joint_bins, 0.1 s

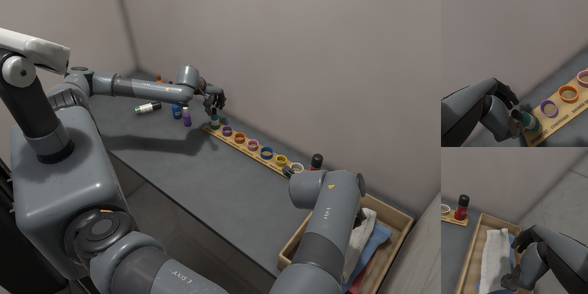R joints 91 88 -95 109 -108 52 -124, 567 -259 207, -1 -2 -100, 99 -11 -1, 58, tips 17 9 124, 27 84 125, 6 84 125, -16 84 121. L joints 9 72 -26 116 34 -66 65, 554 381 107, -1 1 -100, -93 -36 1, 38, tips 17 -19 124, 26 -73 124, 6 -74 125, -15 -74 121. Torso joints 667. Base. Camera 150 -534 933, 29 63 -72, 89 -46 -4

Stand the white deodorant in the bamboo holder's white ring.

128 128 128 128 128 128 128 154 128 128 128 128 128 128 128 128 128 128 128 128 129 130 131 130 131 126 127 99 128 128 128 128 128 128 128 128 128 128 128 128 128 128 128 128
